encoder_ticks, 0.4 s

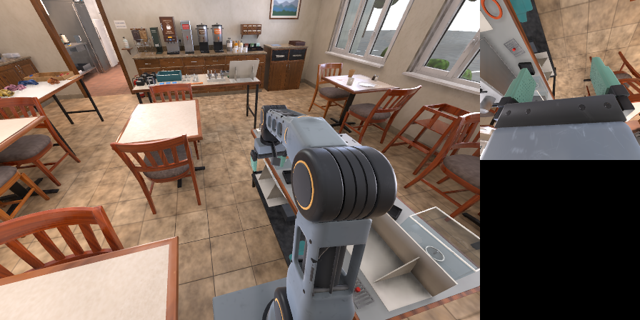R joints 8 11 96 0 73 -8, 484 -62 1110, 0 0 -100, 0 100 0, 94. Torso joints 497. Base. Head -13 39. Camera 23 147 1536, 75 -17 -64, -22 -98 0
2142,2173,3139,2048,2879,1954,94,497,0,0,2048,1902,2497

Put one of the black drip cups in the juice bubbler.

2142,2170,3143,2048,2879,1954,94,497,79,2,2090,1902,2497
